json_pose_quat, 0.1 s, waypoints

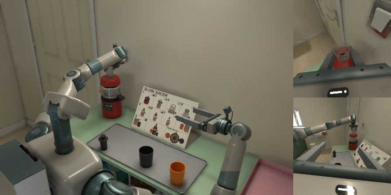R 616 -134 406, -3 100 -7, 99 2 -14, 128. L 795 658 365, 22 73 -65, 96 -28 0, 51. Camera -309 -742 1057, 65 61 -46, 69 -73 1
{"right": {"position": [0.616, -0.134, 0.406], "rotation": [0.522, -0.545, -0.489, -0.438], "gripper": 0.128}, "left": {"position": [0.795, 0.658, 0.365], "rotation": [0.249, -0.728, -0.545, -0.334], "gripper": 0.051}}

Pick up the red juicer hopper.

{"right": {"rotation": [0.522, -0.545, -0.489, -0.439]}, "left": {"position": [0.795, 0.657, 0.333], "rotation": [0.247, -0.730, -0.543, -0.333], "gripper": 0.040}}
